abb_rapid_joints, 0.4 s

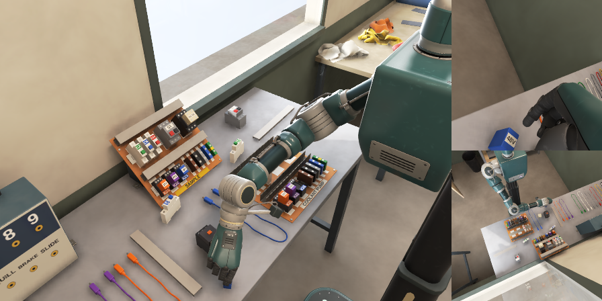R joints 44 -7 -92 76 63 -50 -48, 279 311 58, 14 9 -99, -56 83 0, 21, tips 15 21 124, 15 72 125, 7 43 74, -10 40 66, -21 39 59. Torso joints 846. Base. Camera -51 660 883, 51 -56 -65, -75 -66 -3
MoveAbsJ [43.8,-7.4,-92.2,76.4,63.1,-50.1,-47.5], vmax, fine, tool0;
g_MoveTo 21.5;
Set_thumb [15.1,21.3,124.4];
Set_index [15.2,72.1,125.5];
Set_middle [6.7,43.5,73.8];
Set_ring [-9.6,39.9,66.0];
Set_little [-21.1,39.0,59.5];
Set_torso [846.0];
Set_base [0.0,0.0,0.0];

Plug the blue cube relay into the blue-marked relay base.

MoveAbsJ [43.6,-7.7,-92.1,75.8,63.5,-50.3,-48.3], vmax, fine, tool0;
Set_thumb [14.9,20.9,124.4];
Set_index [15.2,71.9,125.5];
Set_middle [6.6,43.6,74.0];
Set_ring [-9.7,39.9,66.1];
Set_little [-20.8,39.2,59.5];
Set_torso [844.8];
Set_base [0.0,-0.1,0.0];
